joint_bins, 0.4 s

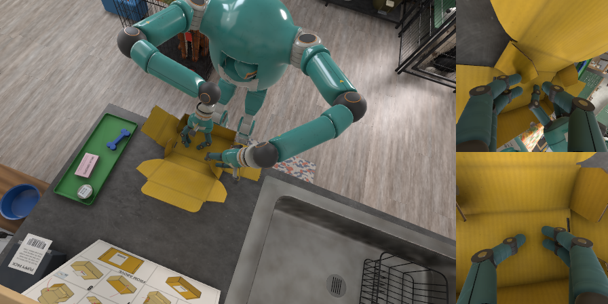R joints 123 44 -83 103 -102 87 -5, 542 -25 20, 40 -9 -91, 1 -99 10, 26, tips 0 -19 143, 12 23 147, -12 25 145. L joints 122 65 -93 84 -41 57 -40, 585 73 63, 2 -64 -77, 31 -73 61, 32, tips 0 25 145, 12 -25 147, -12 -23 146. Torso joints 395. Base. Camera 862 175 829, -39 -8 -92, -37 92 8

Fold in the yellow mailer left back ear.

128 128 128 128 128 128 128 64 128 128 128 128 128 128 128 128 128 125 119 129 122 126 125 129 62 128 128 128 128 129 128 128 127 128 128 128 128 128
